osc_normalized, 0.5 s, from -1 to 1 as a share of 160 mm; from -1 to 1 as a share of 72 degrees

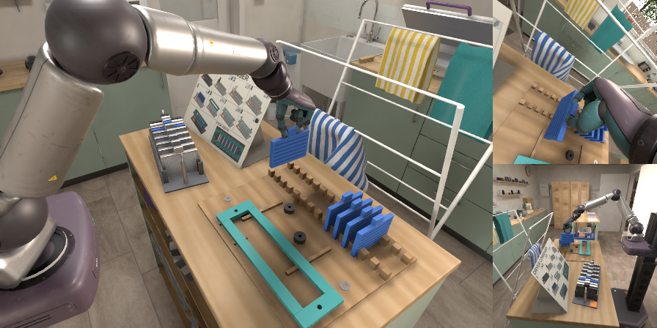R 668 92 241, 0 0 -100, 100 6 0, 14, tips 15 26 124, 16 65 125, 7 45 63, -10 42 56, -22 41 51. Base. Camera 257 -480 639, 35 72 -59, 90 -44 0

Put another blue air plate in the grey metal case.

[-0.387, 0.627, -0.001, -0.001, -0.003, -0.023, 0.99, 0.000, 0.000, 0.000, 0.000, 0.000, 0.000, 0.000, 0.000, 0.000, -0.006, 0.011, -0.004, 0.000, 0.000, 0.000, 0.000, 0.000, 0.000]
